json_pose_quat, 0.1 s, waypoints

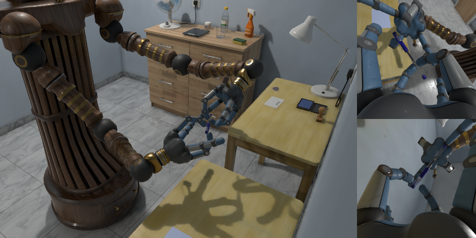R 875 -78 217, 48 80 36, -50 -8 86, 26, tips 0 -23 163, 146 0 158, 0 23 163, -146 0 157. L 834 -5 195, -28 -77 -58, -70 -25 67, 4, tips 0 12 162, 115 0 177, 0 -12 162, -115 0 177. Camera 1252 -838 794, -47 70 -54, 83 56 0
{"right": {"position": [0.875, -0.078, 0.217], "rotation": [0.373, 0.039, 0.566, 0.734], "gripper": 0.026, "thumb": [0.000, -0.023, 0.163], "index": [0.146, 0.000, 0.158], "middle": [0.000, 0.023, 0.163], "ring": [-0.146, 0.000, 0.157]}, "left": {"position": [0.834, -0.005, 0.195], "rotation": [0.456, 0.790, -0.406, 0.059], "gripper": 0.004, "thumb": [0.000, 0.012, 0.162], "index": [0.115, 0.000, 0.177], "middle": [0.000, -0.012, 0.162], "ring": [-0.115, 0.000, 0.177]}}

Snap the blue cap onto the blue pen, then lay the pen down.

{"right": {"position": [0.875, -0.079, 0.213], "rotation": [0.372, 0.036, 0.568, 0.733], "gripper": 0.009, "thumb": [0.000, -0.014, 0.163], "index": [0.145, 0.000, 0.158], "middle": [0.000, 0.013, 0.162], "ring": [-0.145, 0.000, 0.158]}, "left": {"rotation": [0.456, 0.791, -0.405, 0.062], "gripper": 0.000, "thumb": [0.000, 0.007, 0.159], "middle": [0.001, -0.005, 0.157], "ring": [-0.116, 0.000, 0.176]}}
